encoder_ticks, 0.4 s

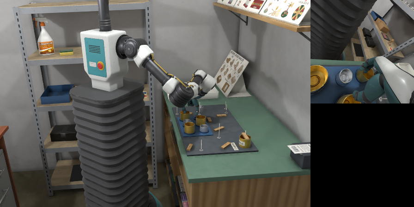R joints -7 53 109 88 -87 -78, 309 -336 93, 0 0 -100, -6 100 0, 58, tips 15 10 124, 24 83 125, 6 83 126, -10 41 65, -21 39 60. Torso joints 428. Base. Camera -1217 -1194 850, 75 55 -37, 58 -81 -3
1968,2650,3294,3053,1062,1163,58,15,10,124,24,83,125,6,83,126,-10,41,65,-21,39,60,428,0,0,2048

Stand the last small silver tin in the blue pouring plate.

2158,2500,3167,2908,1004,1301,58,15,10,124,24,83,125,6,83,126,-10,40,66,-21,39,60,428,0,0,2048
